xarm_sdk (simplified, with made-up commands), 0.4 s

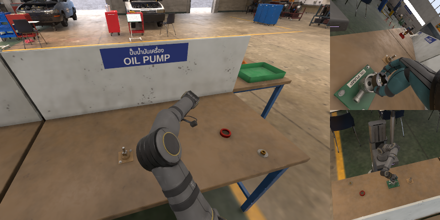R 470 13 898, 0 0 -100, -4 100 0, 34, tips 13 14 104, 20 60 105, 5 61 105. Base. Camera 23 137 1434, 76 -20 -62, -25 -97 0
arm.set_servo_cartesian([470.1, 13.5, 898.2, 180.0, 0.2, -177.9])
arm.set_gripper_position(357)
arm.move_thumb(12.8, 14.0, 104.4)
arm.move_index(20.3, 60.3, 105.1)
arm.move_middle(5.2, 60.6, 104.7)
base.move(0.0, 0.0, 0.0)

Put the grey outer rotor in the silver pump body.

arm.set_servo_cartesian([468.9, 13.9, 892.7, 180.3, 1.1, -177.4])
arm.set_gripper_position(202)
arm.move_thumb(13.6, 26.7, 102.1)
arm.move_index(19.2, 51.8, 103.2)
arm.move_middle(5.2, 55.1, 103.3)
base.move(0.0, -0.1, 0.0)
